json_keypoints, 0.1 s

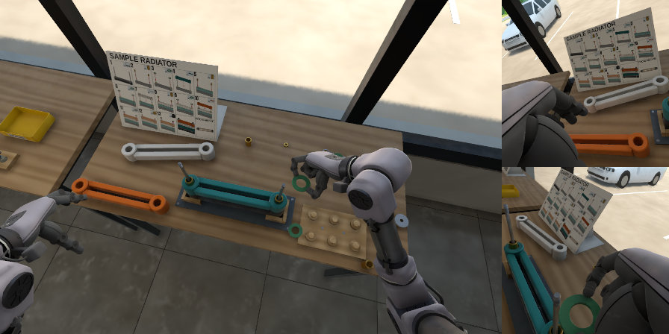R 412 -221 269, -11 39 -91, 99 14 -6, 25, tips 15 19 109, 23 74 110, 5 45 65, -12 42 58, -28 39 53. L 450 311 336, 0 -20 -98, -100 0 0, 96, tips 15 12 123, 26 -105 124, 5 -106 125, -16 -106 122, -40 -102 103. Base. Head -17 64. Camera 219 -18 874, 42 -13 -90, -30 -96 0
{"right": {"points": [425.2, -268.1, 378.3, 389.8, -223.9, 270.1, 434.2, -217.8, 267.4], "thumb": [15.3, 19.2, 108.5], "index": [23.3, 73.6, 109.9], "middle": [5.0, 44.5, 65.3], "ring": [-11.6, 42.0, 58.4], "little": [-27.6, 39.5, 53.0]}, "left": {"points": [449.5, 334.2, 453.3, 391.7, 310.5, 335.6, 507.7, 310.7, 335.8], "thumb": [15.0, 12.0, 123.1], "index": [25.9, -105.4, 124.4], "middle": [5.0, -106.2, 125.3], "ring": [-16.1, -106.3, 121.7], "little": [-39.7, -102.0, 103.2]}, "base": [0.0, 0.0, 0.000], "head": [-0.300, 1.120]}

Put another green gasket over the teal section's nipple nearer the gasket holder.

{"right": {"points": [433.0, -246.4, 378.3, 405.1, -201.2, 269.7, 434.5, -197.2, 267.9], "thumb": [16.2, 23.2, 107.6], "index": [23.3, 69.6, 108.8], "middle": [5.0, 43.6, 66.6], "ring": [-11.7, 42.1, 58.8], "little": [-27.6, 38.8, 53.4]}, "left": {"points": [449.6, 334.3, 453.4, 391.8, 310.6, 335.7, 507.8, 310.7, 335.8]}, "base": [0.0, -0.1, 0.000], "head": [-0.298, 1.120]}
